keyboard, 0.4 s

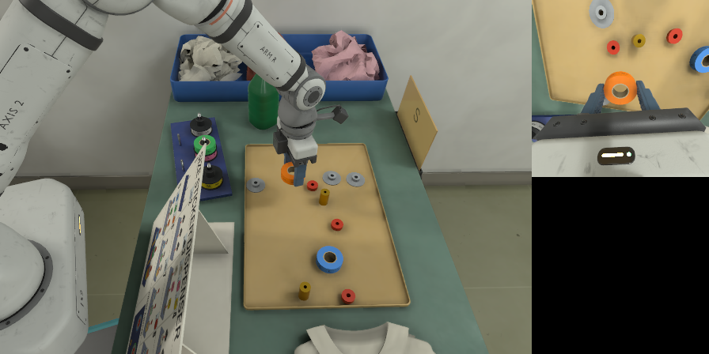R 69 627 575, 1 100 0, 30 -1 -95, 52. Base. Camera 720, 1 75 66, 100 -1 0

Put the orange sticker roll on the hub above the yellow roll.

> a91 r15 w24 q1 x4
